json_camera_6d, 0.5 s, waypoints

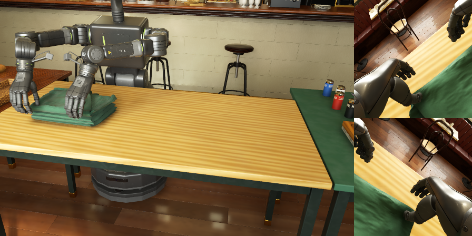R -565 -45 1214, 11 86 50, -10 51 -85, 50, tips 15 14 124, 21 79 126, 4 79 126, -12 80 121, -28 82 109. L -385 -29 1187, -10 83 54, 33 -49 81, 50, tips 15 -14 124, 21 -79 126, 4 -79 125, -12 -80 121, -27 -82 109. Base. Camera 1339, 2 -91 -42
{"right": {"position": [-0.565, -0.045, 1.214], "rotation": [0.990, -0.043, -0.136, -0.095, 0.511, -0.854], "gripper": 0.050, "thumb": [0.015, 0.014, 0.124], "index": [0.021, 0.079, 0.126], "middle": [0.004, 0.079, 0.126], "ring": [-0.012, 0.080, 0.121], "little": [-0.028, 0.082, 0.109]}, "left": {"position": [-0.385, -0.029, 1.187], "rotation": [-0.938, -0.261, 0.227, 0.331, -0.488, 0.808], "gripper": 0.050, "thumb": [0.015, -0.014, 0.124], "index": [0.021, -0.079, 0.126], "middle": [0.004, -0.079, 0.125], "ring": [-0.012, -0.080, 0.121], "little": [-0.027, -0.082, 0.109]}, "base": [0.000, 0.000, 0.000]}

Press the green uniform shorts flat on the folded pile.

{"right": {"position": [-0.567, -0.032, 1.213], "rotation": [0.990, -0.044, -0.133, -0.094, 0.493, -0.865], "gripper": 0.051, "thumb": [0.014, 0.013, 0.124], "index": [0.021, 0.079, 0.126], "middle": [0.004, 0.079, 0.126], "ring": [-0.012, 0.080, 0.121], "little": [-0.028, 0.082, 0.109]}, "left": {"position": [-0.386, -0.017, 1.187], "rotation": [-0.937, -0.262, 0.231, 0.332, -0.466, 0.820], "gripper": 0.050, "thumb": [0.015, -0.014, 0.124], "index": [0.021, -0.079, 0.126], "middle": [0.004, -0.079, 0.125], "ring": [-0.012, -0.080, 0.121], "little": [-0.027, -0.082, 0.109]}, "base": [0.000, 0.000, 0.000]}
